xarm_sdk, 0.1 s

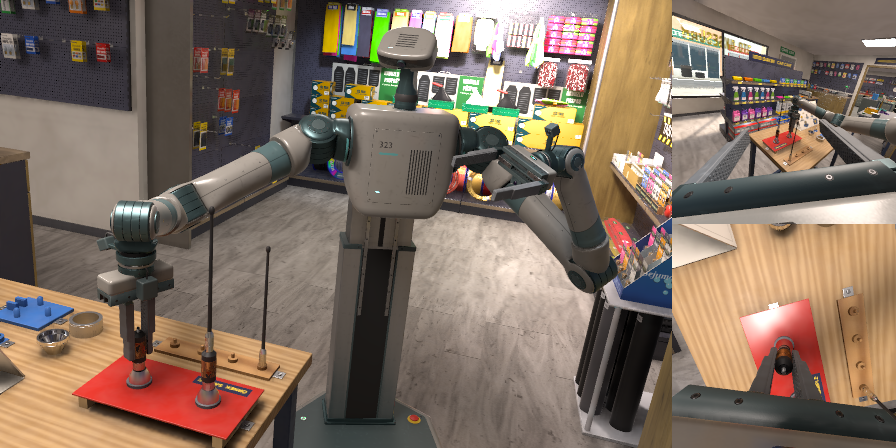R 639 -597 102, 0 0 -100, -69 73 0, 26. L 480 75 443, 37 -92 -12, -87 -39 30, 128. Base. Camera 1640 -367 695, -95 12 -30, 10 99 8
right.set_servo_cartesian([639.4, -597.2, 102.2, -180.0, -0.1, -136.5])
right.set_gripper_position(173)
left.set_servo_cartesian([479.9, 74.7, 442.8, 111.9, -71.1, 0.9])
left.set_gripper_position(850)
base.move(0.0, 0.0, 0.0)

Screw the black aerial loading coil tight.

right.set_servo_cartesian([638.9, -595.0, 101.7, -180.1, -0.1, -136.9])
right.set_gripper_position(1)
left.set_servo_cartesian([479.4, 74.7, 442.9, 111.6, -71.2, 1.2])
base.move(-0.1, 0.1, 0.0)
